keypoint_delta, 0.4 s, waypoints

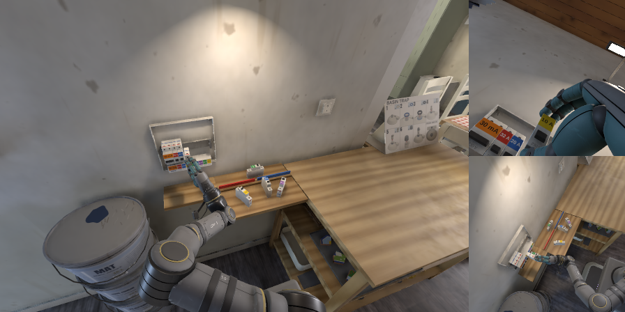R -162 457 511, -65 -8 76, 3 -100 -9, 40, tips 13 12 105, 17 65 105, 3 65 105. Base. Head -17 38. Camera 1526, 0 62 78, 100 0 0

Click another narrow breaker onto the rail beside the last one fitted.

R495500520500486499500514501t501515498i500491499m500495499 B500500500 E501500
